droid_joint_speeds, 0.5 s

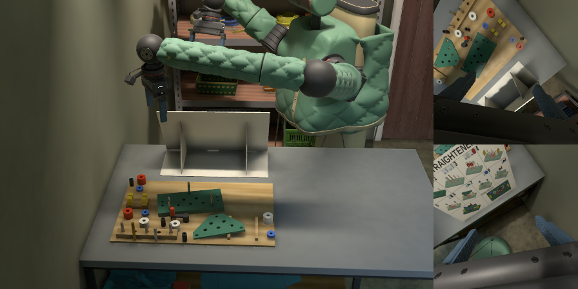R joints 139 41 -102 127 -67 67 -135, 549 -22 330, 33 27 -90, 64 -77 0, 110. L joints 124 40 -109 81 114 -97 38, 862 280 309, 0 0 -100, 0 -100 0, 110. Torso joints 445. Base. Camera 1356 1761 1140, -36 -77 -53, -90 44 -2

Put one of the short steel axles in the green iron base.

[0.00, 0.00, 0.00, 0.00, 0.00, 0.00, 0.00, 0.00, 0.00, 0.00, 0.00, 0.00, 0.00, 0.00, 0.00, 0.00, 0.000, 0.062, -0.037, 0.000]
